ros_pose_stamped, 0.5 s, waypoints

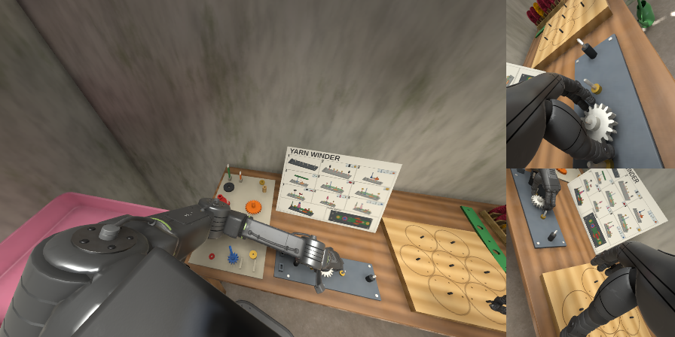R 400 -462 209, 0 0 -100, 58 82 0, 81, tips 13 -10 103, 18 89 104, 3 90 105, -11 90 102, -24 88 86. L 386 -107 31, 0 0 -100, -61 80 0, 56, tips 13 -5 105, 19 -74 106, 5 -73 105, -8 -35 53, -18 -33 47. Base. Camera 123 37 700, 61 34 -72, 49 -87 0
right_pose: {position: {x: 0.3996, y: -0.4625, z: 0.2087}, orientation: {x: -0.303, y: -0.953, z: 0.000, w: 0.002}}
right_gripper: {position: 0.0806}
right_thumb: {thumb_x: 0.0126, thumb_y: -0.0105, thumb_z: 0.1033}
right_index: {index_x: 0.0177, index_y: 0.0891, index_z: 0.1042}
right_middle: {middle_x: 0.0033, middle_y: 0.0897, middle_z: 0.1053}
right_ring: {ring_x: -0.0105, ring_y: 0.0900, ring_z: 0.1021}
right_little: {little_x: -0.0237, little_y: 0.0879, little_z: 0.0857}
left_pose: {position: {x: 0.3862, y: -0.1066, z: 0.0313}, orientation: {x: -0.319, y: 0.948, z: 0.001, w: 0.002}}
left_gripper: {position: 0.0562}
left_thumb: {thumb_x: 0.0125, thumb_y: -0.0047, thumb_z: 0.1048}
left_index: {index_x: 0.0194, index_y: -0.0736, index_z: 0.1055}
left_middle: {middle_x: 0.0054, middle_y: -0.0734, middle_z: 0.1054}
left_ring: {ring_x: -0.0081, ring_y: -0.0345, ring_z: 0.0530}
left_little: {little_x: -0.0184, little_y: -0.0333, little_z: 0.0469}
base: {forward: 0.0000, left: 0.0000, turn_left: 0.000}

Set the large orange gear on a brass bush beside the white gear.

right_pose: {position: {x: 0.3996, y: -0.4624, z: 0.2087}, orientation: {x: -0.303, y: -0.953, z: 0.000, w: 0.001}}
right_thumb: {thumb_x: 0.0125, thumb_y: -0.0103, thumb_z: 0.1033}
right_index: {index_x: 0.0178, index_y: 0.0890, index_z: 0.1043}
right_middle: {middle_x: 0.0033, middle_y: 0.0896, middle_z: 0.1053}
right_ring: {ring_x: -0.0106, ring_y: 0.0899, ring_z: 0.1022}
right_little: {little_x: -0.0237, little_y: 0.0878, little_z: 0.0858}
left_pose: {position: {x: 0.4116, y: -0.0241, z: 0.0738}, orientation: {x: -0.319, y: 0.948, z: 0.001, w: 0.002}}
left_gripper: {position: 0.0316}
left_thumb: {thumb_x: 0.0126, thumb_y: -0.0179, thumb_z: 0.1043}
left_index: {index_x: 0.0202, index_y: -0.0631, index_z: 0.1056}
left_middle: {middle_x: 0.0054, middle_y: -0.0613, middle_z: 0.1054}
left_ring: {ring_x: -0.0081, ring_y: -0.0340, ring_z: 0.0554}
left_little: {little_x: -0.0181, little_y: -0.0324, little_z: 0.0499}
